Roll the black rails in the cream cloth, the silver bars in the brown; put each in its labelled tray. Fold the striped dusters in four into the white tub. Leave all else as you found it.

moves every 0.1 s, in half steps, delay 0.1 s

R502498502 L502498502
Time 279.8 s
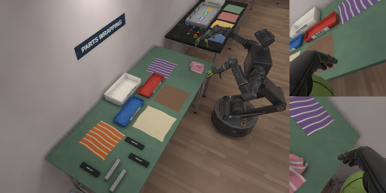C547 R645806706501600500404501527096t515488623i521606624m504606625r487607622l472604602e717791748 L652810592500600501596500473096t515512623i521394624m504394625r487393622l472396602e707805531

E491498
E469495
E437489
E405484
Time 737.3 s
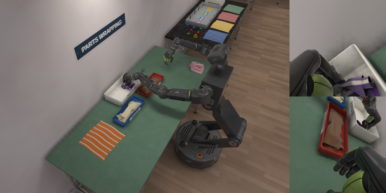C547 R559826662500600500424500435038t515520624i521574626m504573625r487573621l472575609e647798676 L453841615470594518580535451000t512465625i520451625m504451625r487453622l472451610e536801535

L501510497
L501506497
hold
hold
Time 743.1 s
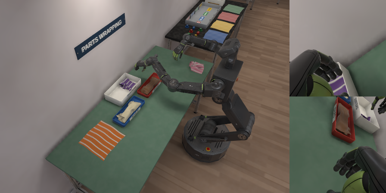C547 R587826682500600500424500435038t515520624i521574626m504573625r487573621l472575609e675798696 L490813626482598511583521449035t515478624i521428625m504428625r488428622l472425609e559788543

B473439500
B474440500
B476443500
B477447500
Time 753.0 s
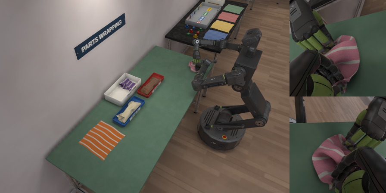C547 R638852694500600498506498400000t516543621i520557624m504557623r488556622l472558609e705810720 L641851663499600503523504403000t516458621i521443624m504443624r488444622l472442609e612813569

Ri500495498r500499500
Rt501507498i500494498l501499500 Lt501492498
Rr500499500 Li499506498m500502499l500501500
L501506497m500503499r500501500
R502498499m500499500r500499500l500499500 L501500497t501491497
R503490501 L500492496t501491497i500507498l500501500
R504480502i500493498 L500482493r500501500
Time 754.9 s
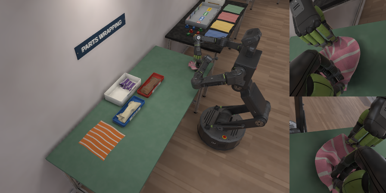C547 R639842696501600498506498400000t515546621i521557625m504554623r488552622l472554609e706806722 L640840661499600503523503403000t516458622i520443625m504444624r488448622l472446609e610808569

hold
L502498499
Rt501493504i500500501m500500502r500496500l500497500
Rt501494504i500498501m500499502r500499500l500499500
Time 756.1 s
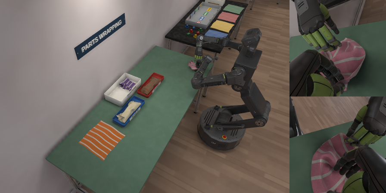C547 R643842694500600499489499401041t515519624i521575625m504575625r487575622l472575610e713808725 L641840661499600503523503403000t516458622i520443625m504444624r488448622l472446609e610808569

R505510497500514500500
R501512497500506500500
R501514497
R501518497
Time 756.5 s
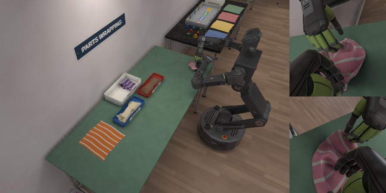C547 R644845694500600500477500403042t515518624i521575625m504576625r487576622l472578609e718809726 L641840661499600503523503403000t516458622i520443625m504444624r488448622l472446609e610808569

R501520497
R500520496
R500516496e500500500
R500510496
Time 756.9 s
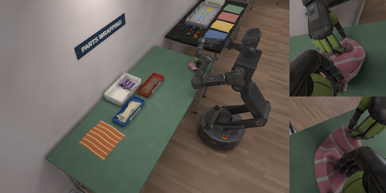C547 R643850694500600500477500403042t515518624i521575625m504576625r487576622l472578609e718811726 L641840661499600503523503403000t516458622i520443625m504444624r488448622l472446609e610808569

hold
hold
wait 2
R502500499
R502502499
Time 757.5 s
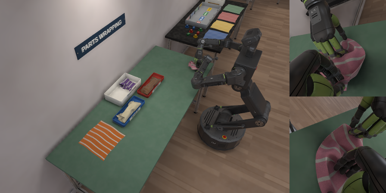C547 R643851693500600500477500403042t515518624i521575625m504576625r487576622l472578609e718811726 L641840661499600503523503403000t516458622i520443625m504444624r488448622l472446609e610808569

R500504500
R499504498
R501504497
hold
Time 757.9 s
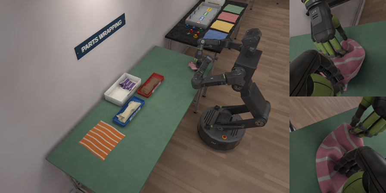C547 R643852693500600500477500403042t515518624i521575625m504576625r487576622l472578609e718811726 L641840661499600503523503403000t516458622i520443625m504444624r488448622l472446609e610808569

Ri499501500
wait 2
Rt500505500i500495500m500495500r500495500l500495500
R501504497
R501504495m500495500r500494500l500495500
Rt500504500i500495500m500495500r500494500l500495500
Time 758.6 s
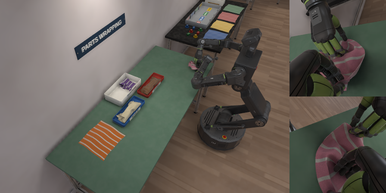C547 R643852693500600500477500403036t515520624i521572625m504572625r487572622l472574609e718811725 L641840661499600503523503403000t516458622i520443625m504444624r488448622l472446609e610808569

R501506495t500504500i500495500m500495500r500494500l500495500
R501504495t500504500i500495500m500495500r500494500l500495500
R501504495t500504500i500495500m500495500r500494500l500495500
R501506495t500505500i500495500m500495500r500494500l500495500
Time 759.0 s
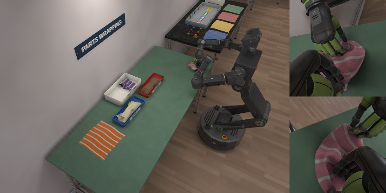C547 R643852693500600500477500403028t515523624i521566625m504566625r487565622l472568609e718811725 L641840661499600503523503403000t516458622i520443625m504444624r488448622l472446609e610808569

Rt500505500i500495500m500495500r500494500l501495500
R501506495497500499500t500505500i500495500m500495500r500494500l501495500
Rt500506500i500495500m500495500r500494500l500495500
R500504496t500506500i500495500m500495500r500494500l500495500
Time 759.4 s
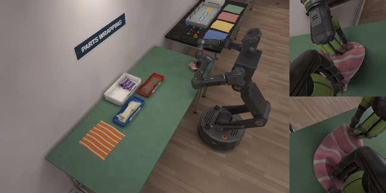C547 R643852692500600499477499403018t515527625i521560626m504560625r487557622l473562609e718812725 L641840661499600503523503403000t516458622i520443625m504444624r488448622l472446609e610808569

R501504495498500501500t501506500i500494500m500495500r500494500l500495500
R501506495t501506500i500494500m500495500r500494499l500495500
R501504495496500500500t501506500i500494500m500495500r500494499l500495500
R500504493t500506500i500494499m500495500l500495500
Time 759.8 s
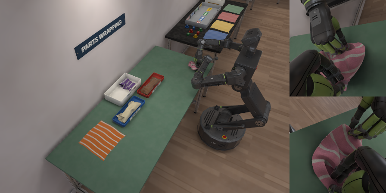C547 R643852692499600499477499403006t515533625i521554626m504554626r487550622l472556609e718812725 L641840661499600503523503403000t516458622i520443625m504444624r488448622l472446609e610808569

Rt500506500i500493499m500494500l500495500
Rt500506500m500495500l500496500
Rt500504499i500498499m500499499
Rt501512497i499494498m501497498
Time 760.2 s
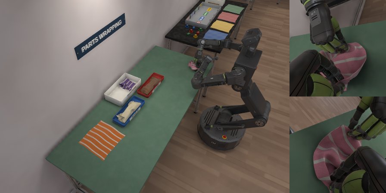C547 R643852691499600497477497403000t515536626i521550626m504549626r487547621l472550609e718812725 L641840661499600503523503403000t516458622i520443625m504444624r488448622l472446609e610808569

Rt502519494i499490496m501494497
Rt502522492i499488495m501493497
hold
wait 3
R502498496 L501494497
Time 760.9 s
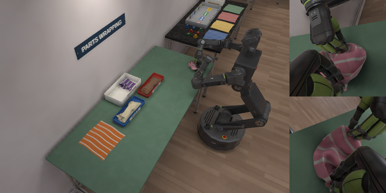C547 R643852691499600497477497403000t515538625i522550626m504549626r487547621l472549609e718812725 L641840661499600503523503403000t516458622i520443625m504444624r488448622l472446609e610808569

R502488496 L500492496
R502476499 L498488492
R502468499 L498486492
R501466497 L498484492
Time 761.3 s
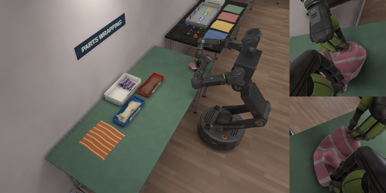C547 R643849691499600497477497403000t515538625i522550626m504549626r487547621l472549609e718811725 L640838660499600503523503403000t516458622i520443625m504444624r488448622l472446609e610807568

R501464497 L498484492
R501464497 L498484492
R502464499 L498484492
R502466499 L498484492
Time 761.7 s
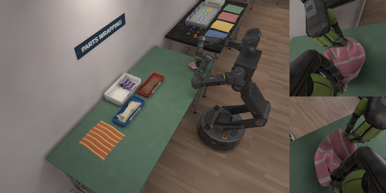C547 R643841691499600497477497403000t515538625i522550626m504549626r487547621l472549609e717809726 L639835659499600503523503403000t516458622i520443625m504444624r488448622l472446609e609805567

R502468499 L498486492
R501474497 L499488494
R501480497 L498490497
hold
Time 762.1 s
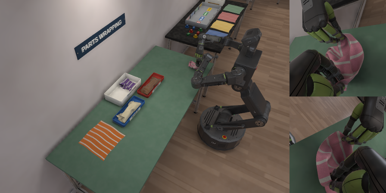C547 R643835691499600497477497403000t515538625i522550626m504549626r487547621l472549609e716806727 L639833657499600503523503403000t516458622i520443625m504444624r488448622l472446609e609804566

hold
hold
hold
R502492496501506502500 L500494496501500502500
R502486496501512502500 L495488491
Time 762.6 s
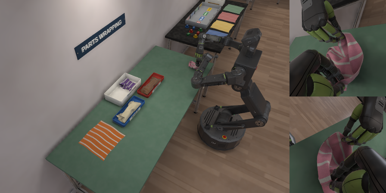C547 R643835691499600497476497403000t515538625i522550626m504549626r487547621l472549609e716806727 L638832657499600503523503403000t516458622i520443625m504444624r488448622l472446609e609803566

R502480496500520504500 L491482489502500503500
R503476493501524506500 L487476487503500505500
R503474493503526505500 L486474488501500506500
R503474493503526505500 L486474488500500504500
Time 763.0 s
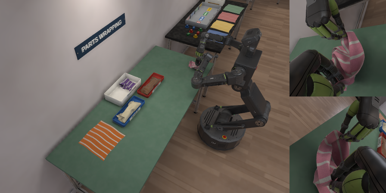C547 R643830690495600499461497408000t515538625i522550626m504549626r487547621l472549609e720805728 L636828655496600504523505403000t516458622i520443625m504444624r488448622l472446609e608802564

R500472493501526506500 L483472487502500503500
R499470491500526504500e514484508 L483470487503500505500
R499468491502526503500e511482507 L483468487501500506500
R500468493503526505500e508484505 L483468487500500504500
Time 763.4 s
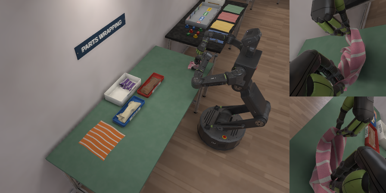C547 R643824689492600502444497417000t515538625i522550626m504549626r487547621l472549609e724802730 L632822653493600506523507403000t516458622i520443625m504444624r488448622l472446609e607798561

R499466491503524505500e509482506 L484468489502500503500
R499466491503524505500e503482505 L484466489503500505500e498478485
R498466492501526506500 L481464488503500505500
R496464490501526506500 L481464488503500505500
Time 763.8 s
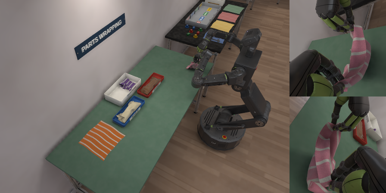C547 R642817688489599506429496430000t515538625i522550626m504549626r487547621l472549609e726798731 L628815651489599507523510403000t516458622i520443625m504444624r488448622l472446609e607794558

R498462489501524509500 L481464488504500507500
R498462489500522512500 L481464488505500509500
R495460489501524513500 L481462488505500511500
R494458490501524513500 L481458488506500510500
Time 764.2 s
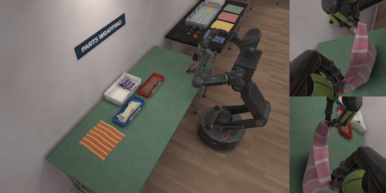C547 R641809686483598509418490444000t515538625i522550626m504549626r487547621l472549609e726795732 L623808649484598510522514403000t516458622i520443625m504444624r488448622l472446609e607790554

R493458488501522513500 L481456488506500510500
R491456489500522512500 L479454489506500510500
R490454487500522512500 L478454490505500509500
R490454487501524513500 L477454489505500509500
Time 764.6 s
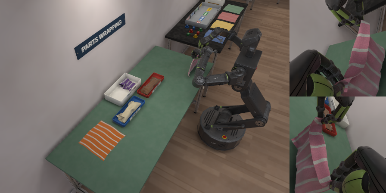C547 R638800684475596512410482459000t515538625i522550626m504549626r487547621l472549609e724791732 L618798647476596515521520404000t516458622i520443625m504444624r488448622l472446609e607786551

R489452486501524513500 L477452489506500510500
R487452487502522511500 L478452490506500510500
R491460489501518509500 L484460493504500507500
R496472493501512506500 L490472495503500505500
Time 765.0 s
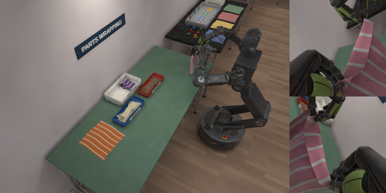C547 R635790682470594518407474475000t515538625i522550626m504549626r487547621l472549609e717786730 L612788645470593519519525405000t516458622i520443625m504444624r488448622l472446609e607783548

R500486496500506504500 L495486496
L499494498
R502498499
hold
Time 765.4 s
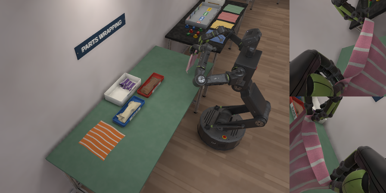C547 R634787681468593519406472479000t515538625i522550626m504549626r487547621l472549609e715784729 L611785644468593520519527405000t516458622i520443625m504444624r488448622l472446609e607782548

hold
hold
L504498500
R503500501
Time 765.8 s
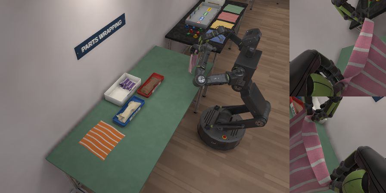C547 R634787681468593519406472479000t515538625i522550626m504549626r487547621l472549609e715784729 L611785644468593520519527405000t516458622i520443625m504444624r488448622l472446609e607782548

hold
R503498501
hold
hold
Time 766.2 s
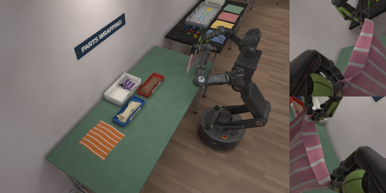C547 R634787682468593519406472479000t515538625i522550626m504549626r487547621l472549609e715784730 L611785644468593520519527405000t516458622i520443625m504444624r488448622l472446609e607782548

hold
hold
hold
hold
